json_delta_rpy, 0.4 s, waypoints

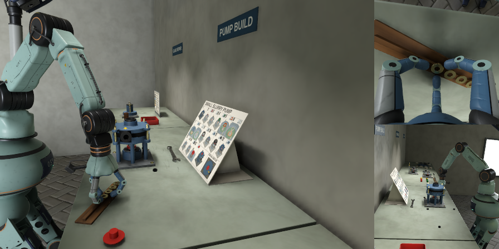R 346 -380 862, 1 -1 -100, 41 91 0, 34, tips 0 -24 131, 22 12 133, -22 12 133. Base. Camera 412 -1109 1258, 27 94 -22, 96 -27 1

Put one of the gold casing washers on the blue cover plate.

{"arm": {"position": {"x": -0.2, "y": 0.3, "z": -1.0}, "rotation": {"roll": 0.2, "pitch": 0.0, "yaw": 0.0}, "grip": 0.17, "thumb": {"thumb_x": 0.0, "thumb_y": 4.5, "thumb_z": 1.0}, "index": {"index_x": -5.3, "index_y": -3.2, "index_z": 0.1}, "middle": {"middle_x": 5.3, "middle_y": -3.2, "middle_z": 0.1}}, "base": {"forward": 0.0, "left": 0.2, "turn_left": 0.0}}
